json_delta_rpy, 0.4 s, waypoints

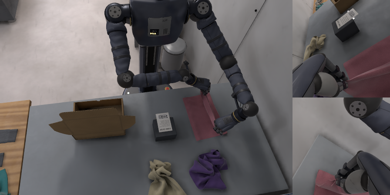R 364 257 106, 5 27 -96, 16 95 27, 0, tips 13 41 124, 21 51 126, 2 48 126, -12 47 122, -28 49 109. L 614 270 106, -1 6 -100, -15 99 6, 0, tips 16 -39 125, 21 -51 126, 3 -46 125, -13 -47 122, -28 -49 109. Base. Camera 987 -211 1196, -49 9 -87, 14 99 3

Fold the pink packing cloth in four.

{"right": {"position": {"x": 3.6, "y": -31.1, "z": -29.2}, "rotation": {"roll": -6.7, "pitch": 1.2, "yaw": -0.1}, "thumb": {"thumb_x": 6.3, "thumb_y": 33.6, "thumb_z": -17.7}, "index": {"index_x": -1.3, "index_y": -20.7, "index_z": -10.2}, "middle": {"middle_x": 2.9, "middle_y": -10.2, "middle_z": -5.7}, "little": {"little_x": 0.1, "little_y": 0.0, "little_z": 0.0}}, "left": {"position": {"x": 3.8, "y": -28.1, "z": -29.0}, "rotation": {"roll": -1.3, "pitch": -0.4, "yaw": -0.1}, "thumb": {"thumb_x": 4.0, "thumb_y": -35.5, "thumb_z": -17.8}, "index": {"index_x": -1.8, "index_y": 21.4, "index_z": -10.1}, "middle": {"middle_x": 1.3, "middle_y": 9.3, "middle_z": -4.9}, "ring": {"ring_x": 0.0, "ring_y": -0.5, "ring_z": 0.0}, "little": {"little_x": 0.1, "little_y": 0.0, "little_z": 0.0}}}
